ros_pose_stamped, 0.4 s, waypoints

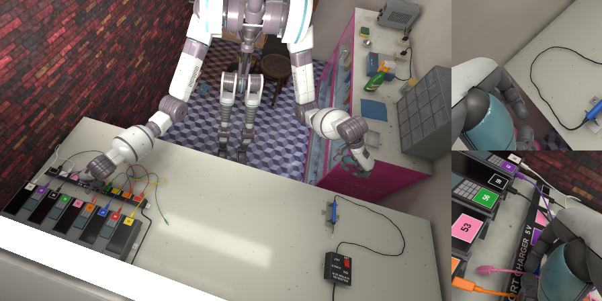R 701 -702 39, 11 1 -99, -36 -93 -5, 0, tips 24 47 133, 28 69 135, 8 54 93. L 620 483 200, 0 1 -100, -50 -87 -1, 3, tips 24 -41 133, 27 -75 135, 9 -55 93. Base. Camera 1072 -109 1102, -50 2 -86, -4 100 5
right_pose: {position: {x: 0.7010, y: -0.7017, z: 0.0389}, orientation: {x: -0.981, y: 0.186, z: -0.054, w: 0.014}}
right_gripper: {position: 0.0000}
right_thumb: {thumb_x: 0.0244, thumb_y: 0.0468, thumb_z: 0.1334}
right_index: {index_x: 0.0276, index_y: 0.0694, index_z: 0.1353}
right_middle: {middle_x: 0.0083, middle_y: 0.0544, middle_z: 0.0931}
left_pose: {position: {x: 0.6205, y: 0.4832, z: 0.2003}, orientation: {x: -0.966, y: 0.258, z: 0.002, w: 0.005}}
left_gripper: {position: 0.0028}
left_thumb: {thumb_x: 0.0243, thumb_y: -0.0415, thumb_z: 0.1329}
left_index: {index_x: 0.0268, index_y: -0.0746, index_z: 0.1354}
left_middle: {middle_x: 0.0088, middle_y: -0.0547, middle_z: 0.0928}
base: {forward: 0.0000, left: 0.0000, turn_left: 0.000}

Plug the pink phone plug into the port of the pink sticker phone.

right_pose: {position: {x: 0.6951, y: -0.7021, z: 0.0523}, orientation: {x: -0.981, y: 0.186, z: -0.053, w: 0.014}}
right_thumb: {thumb_x: 0.0240, thumb_y: 0.0527, thumb_z: 0.1329}
right_index: {index_x: 0.0280, index_y: 0.0622, index_z: 0.1347}
right_middle: {middle_x: 0.0080, middle_y: 0.0540, middle_z: 0.0933}
left_pose: {position: {x: 0.6209, y: 0.4831, z: 0.2006}, orientation: {x: -0.966, y: 0.258, z: 0.002, w: 0.005}}
left_gripper: {position: 0.0026}
left_thumb: {thumb_x: 0.0243, thumb_y: -0.0419, thumb_z: 0.1336}
left_index: {index_x: 0.0266, index_y: -0.0748, index_z: 0.1359}
left_middle: {middle_x: 0.0088, middle_y: -0.0547, middle_z: 0.0936}
